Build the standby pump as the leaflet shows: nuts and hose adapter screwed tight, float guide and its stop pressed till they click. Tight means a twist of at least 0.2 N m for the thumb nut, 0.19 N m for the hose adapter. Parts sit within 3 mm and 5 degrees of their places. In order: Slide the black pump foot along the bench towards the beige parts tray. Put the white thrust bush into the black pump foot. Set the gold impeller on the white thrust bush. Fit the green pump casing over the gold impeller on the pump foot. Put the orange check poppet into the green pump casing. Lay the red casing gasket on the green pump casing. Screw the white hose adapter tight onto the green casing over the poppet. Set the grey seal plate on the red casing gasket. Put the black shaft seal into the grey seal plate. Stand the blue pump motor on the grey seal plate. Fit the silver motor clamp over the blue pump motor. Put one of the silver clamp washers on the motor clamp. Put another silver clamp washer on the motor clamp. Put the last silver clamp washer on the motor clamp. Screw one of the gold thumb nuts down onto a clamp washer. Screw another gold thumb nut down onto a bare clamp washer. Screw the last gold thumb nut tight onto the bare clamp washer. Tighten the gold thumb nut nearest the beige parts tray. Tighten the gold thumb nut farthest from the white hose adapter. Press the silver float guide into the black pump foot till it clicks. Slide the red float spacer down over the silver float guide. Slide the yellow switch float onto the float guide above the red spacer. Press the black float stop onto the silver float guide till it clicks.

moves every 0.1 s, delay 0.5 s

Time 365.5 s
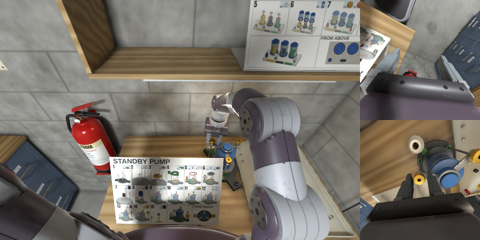C544 R541649364500600500599500485035e545555305 L405651279500600500404500472094e445539262

R501499499500524500500
R501499499500544500500
R503499499500553500500
R503499499500555501500
R503499499500556501500
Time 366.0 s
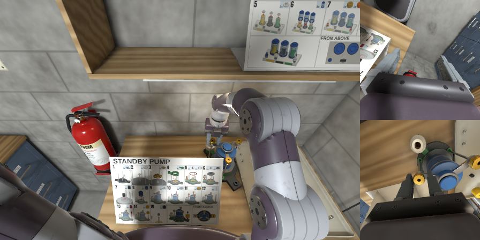C544 R541649364500600500599500486035e545556305 L405651279500600500404500472094e445539262

R503499499500556500500
R503499499500556500500
R503499499499556500500
R503499499499556501500
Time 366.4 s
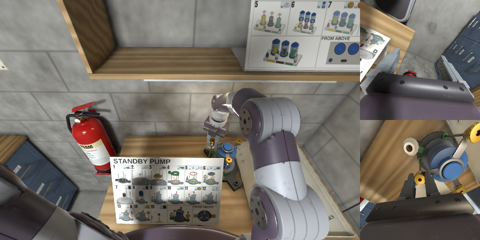C544 R541649364500600500571500430026e545555305 L405651279500600500404500472094e446539262

R503499499500556501500
R502499499500556500500
R501499500500556500500
R501499501500556500500
